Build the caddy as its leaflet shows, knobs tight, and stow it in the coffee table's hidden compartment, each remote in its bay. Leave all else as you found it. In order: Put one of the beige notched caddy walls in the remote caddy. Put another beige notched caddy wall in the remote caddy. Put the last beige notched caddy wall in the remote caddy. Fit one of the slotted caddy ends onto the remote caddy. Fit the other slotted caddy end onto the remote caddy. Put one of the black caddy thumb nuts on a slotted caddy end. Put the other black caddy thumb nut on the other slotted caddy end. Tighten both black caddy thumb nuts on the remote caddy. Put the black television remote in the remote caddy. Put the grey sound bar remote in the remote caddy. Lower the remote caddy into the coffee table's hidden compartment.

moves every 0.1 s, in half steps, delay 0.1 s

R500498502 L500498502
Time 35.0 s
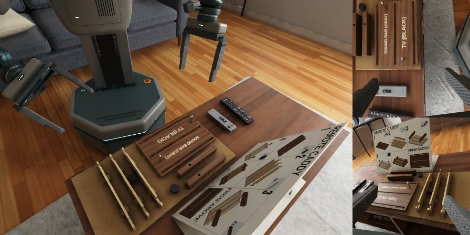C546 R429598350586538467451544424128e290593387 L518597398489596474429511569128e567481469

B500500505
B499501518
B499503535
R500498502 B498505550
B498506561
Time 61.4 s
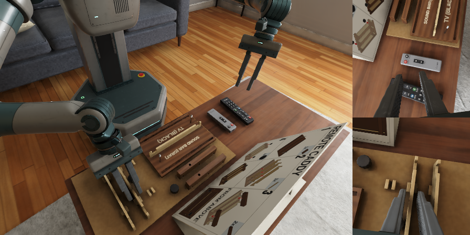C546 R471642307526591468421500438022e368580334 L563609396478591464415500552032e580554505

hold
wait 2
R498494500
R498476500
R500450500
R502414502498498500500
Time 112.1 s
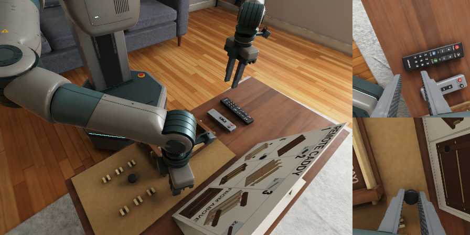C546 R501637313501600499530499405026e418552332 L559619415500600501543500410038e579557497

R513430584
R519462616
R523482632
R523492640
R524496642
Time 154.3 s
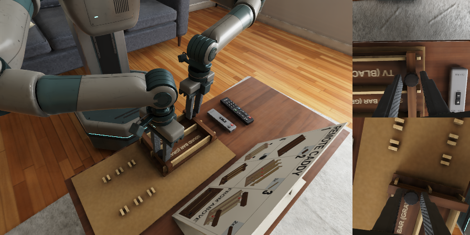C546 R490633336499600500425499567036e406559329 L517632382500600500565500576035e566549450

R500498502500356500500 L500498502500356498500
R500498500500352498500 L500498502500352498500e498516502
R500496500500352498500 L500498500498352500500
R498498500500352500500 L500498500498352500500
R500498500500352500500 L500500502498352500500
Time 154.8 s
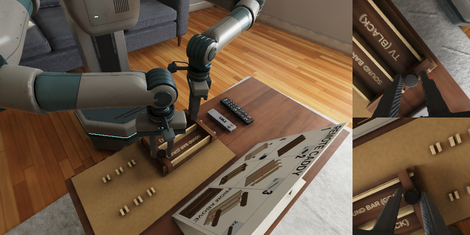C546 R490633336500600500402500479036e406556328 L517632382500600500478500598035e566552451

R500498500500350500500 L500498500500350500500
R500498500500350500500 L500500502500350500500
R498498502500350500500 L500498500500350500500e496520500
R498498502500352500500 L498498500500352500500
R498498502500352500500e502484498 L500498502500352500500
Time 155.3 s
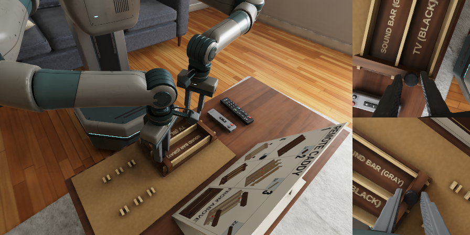C546 R490633336500600500465500406036e406553328 L518632382500600500406500534035e565557452

R500498500500352500500 L500498502500352500500
R500496500500352500500 L500498502500350500500
R500498502502352500500 L500498500500350500500
R500498502502350500500 L500500502500350500500
R500498502500350500500 L498498500500352500500
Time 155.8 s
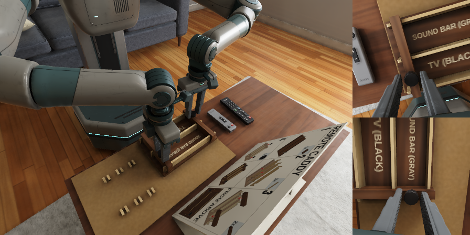C546 R490633336500600500560500420036e406550328 L518632382500600500421500439035e565561453

R498498502500350500500 L498500502500352498500
R498498502500352500500 L498498500500352498500
R498498500500352500500 L500498502500352500500e492528502
R500498500500376500500 L500498500500374500500
R500498500500418500500 L500498500500416500500
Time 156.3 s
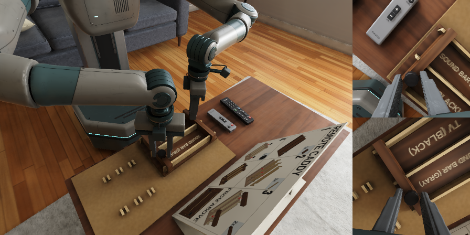C546 R490633336500600501599500517036e407549327 L518632382500600500518500402035e563568454

R500498502500458500500
hold
R498498502500496500464 L500498502500496500465
hold
R500498500500500500500 L500498502
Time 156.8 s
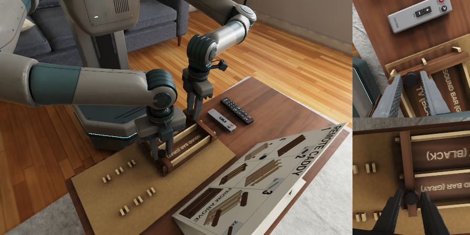C546 R490633336500600501591500542026e407548327 L518632382500600500544500410034e563569454

hold
R500498500500524500500 L500498502500524500500
R500498500500566500500e500498500 L500498502500568500500
R500498500500608500500 L500498502500608500500
R500498500500634500500 L500498502500634500500
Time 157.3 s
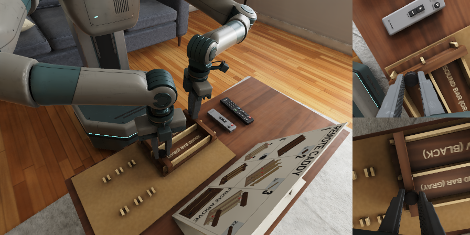C546 R490633336500600501597500525026e407548327 L518632382500600500527500404027e563568454

R500498500500644500500 L500498502500644500500
R500498500500648500500 L500498502500648498500
R500498500500648500500 L500498502500648498500e506468494
R498498500500648500500 L500498502500648500500
R498498500500648500500 L500498502500648500500
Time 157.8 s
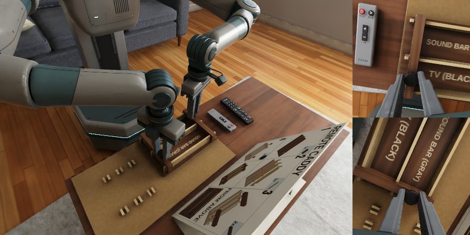C546 R490633336501600501576500435026e406550327 L518632382500600500436500423027e564563453

R498498500500650500500 L500498502500650500500
R498498500500650500500 L500498502500650500500
R498498500500650500500 L498498502500650500500
R498498500500650500500 L498498502500648500500
R498498502500648500500e506514504 L498498502500648500500
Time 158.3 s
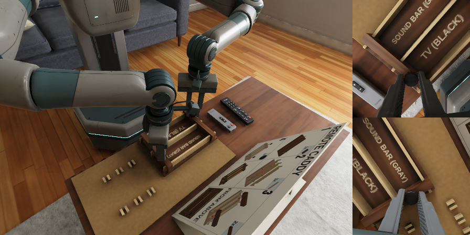C546 R490633336501600500477500403026e405553328 L518633382500600500402500522027e565557452

R498498502500648500500 L498498502500648500500
R498498502500648500500 L498498502500650500500
R498498502500650500500 L498498500500650498500e500474490
R500498502500650500500 L498498500500650498500
R500498502500650500500e506514504 L498498500500650500500
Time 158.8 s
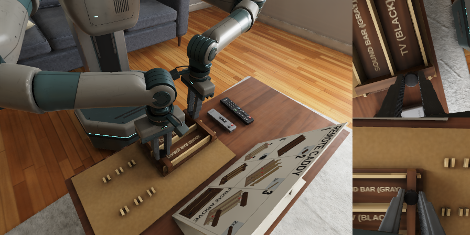C546 R490633336500600499406500467026e405556328 L518633382500600500466500594027e566553451

R500498502500650500500 L498498500500650500500
R500498502500650500500 L500498502500650500500
R500498502500652500500 L500498502500650500500
R502498502500628500500 L500498500500626500500
R502498500500586500500 L500498500500586500500
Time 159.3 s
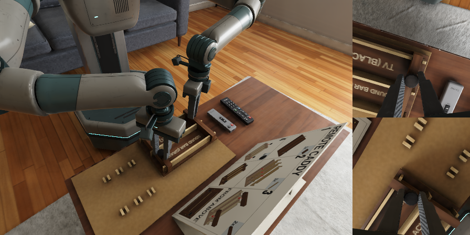C546 R489633336499600499415500553027e405558329 L517633382500600500552500586027e566550450

hold
hold
hold
hold
hold
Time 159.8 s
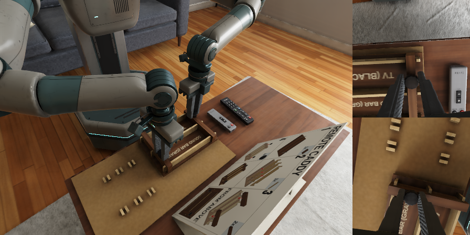C546 R489633336499600500432499574026e406560329 L518633382500600500573500568027e566549450

L496498500500500500510
L496498500500500500509
L498498500
hold
L500498500498476500500
L500498500498434500500
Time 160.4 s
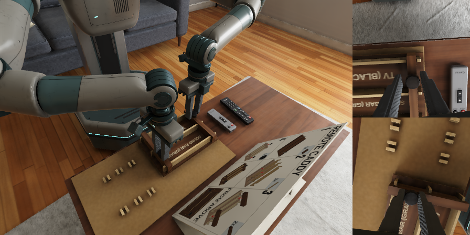C546 R489633336499600500432499574025e406560329 L517633382500600500573500568036e566549450

L500498502500392500500e498512500
L500498502500366500500
L500498500500356500500
L500498500500354500500
L500500500498376500500
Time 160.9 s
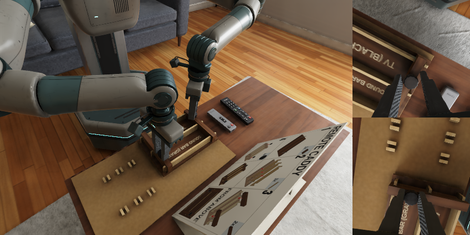C546 R489633336499600500433499574025e406560329 L518632382500600500518500598036e566551450

L500498502498418500500
L498498502500458500500
hold
L498498500500496500465
hold
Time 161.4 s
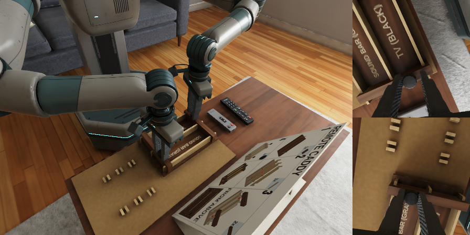C546 R490633336499600500433499574025e406560329 L517632382500600500463500593036e566553451

hold
hold
L500500502500524500500
L500500502500566500500
L500500502500608500500
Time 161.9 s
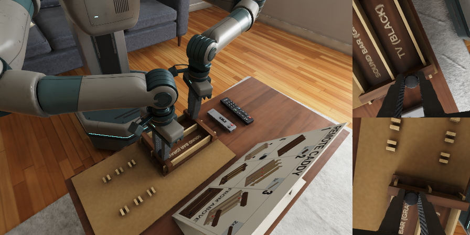C546 R490633336499600500432499574026e406560329 L518632382500600500467500595026e566553451

L500500502500634500500e500480494
L500498502500646500500
L500498500500650500500
L500498500500626500500
L498498498498584500500
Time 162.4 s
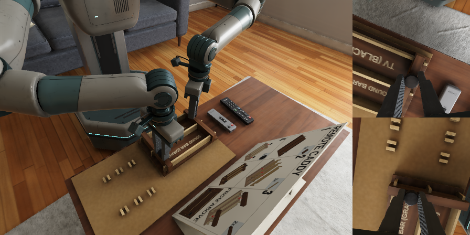C546 R490633336499600500433499574026e406560329 L518633383500600501544500590026e566549450

L498498500
hold
hold
hold
hold
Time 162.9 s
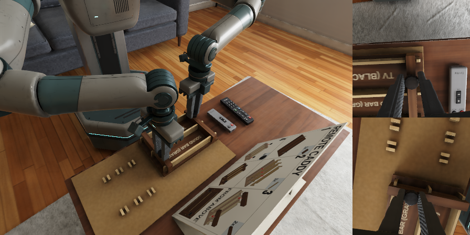C546 R490633336499600500433499574026e406560329 L518633383500600500573500569027e566548450

L496498498500500500510
L496498498500500500508
hold
hold
L500498502500476500500
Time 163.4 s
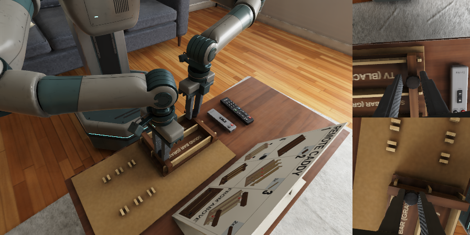C546 R490633336499600500433499574025e406560329 L517633382500600500573500568035e566548450

L500498502498434500500
L500498502498394500500
L500498502500368500500
L500498500500356500500e500516504
L500498500500352500500
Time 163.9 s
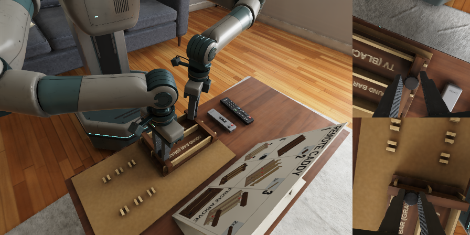C546 R490633336499600500433499574025e406560329 L518633382500600500528500596035e566550451

L498498500500376500500
L498498502500418500500
hold
hold
L500498502500496500465
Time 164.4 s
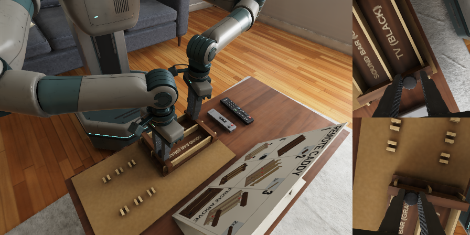C546 R490633336499600500433500574025e406560329 L517633382500600500464500593035e566553451

hold
hold
hold
L500500502500524500500
L500500502500566500500
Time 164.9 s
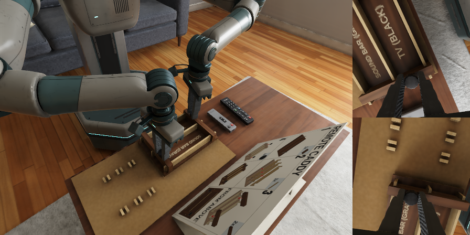C546 R490633336499600500432499574026e406560329 L517633382500600500464500593026e566553451

L500500502500608500500
L500500502500634500500
L500498502500646498500
L500498500500650498500
L498498500500626500500
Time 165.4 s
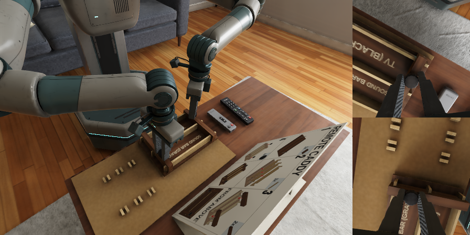C546 R490633336499600500432499574026e406560329 L518633383500600500544500590026e566550451

L500498498500582500500
hold
L498498498
hold
L496498498498504500500
